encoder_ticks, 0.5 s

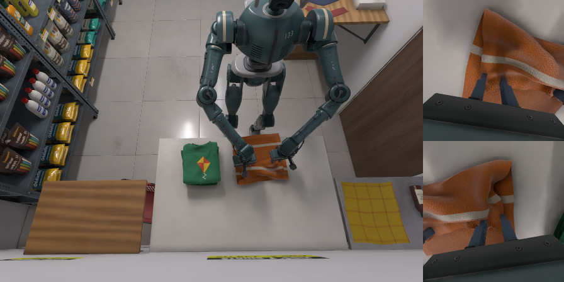R joints 74 17 -101 56 89 -67 32, 561 -114 23, -1 7 -100, 14 -99 -7, 30. L joints 74 13 -102 61 86 -66 59, 537 62 21, 1 -7 -100, 15 -99 7, 29. Torso joints 468. Base. Camera 920 -268 1182, -40 -1 -92, 1 100 -2
2894,2239,904,2688,3058,1285,2414,30,2895,2197,886,2746,3026,1297,2716,29,468,0,0,2048

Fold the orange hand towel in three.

2891,2257,910,2686,3059,1283,2393,30,2894,2220,887,2765,3022,1298,2713,30,468,0,0,2048
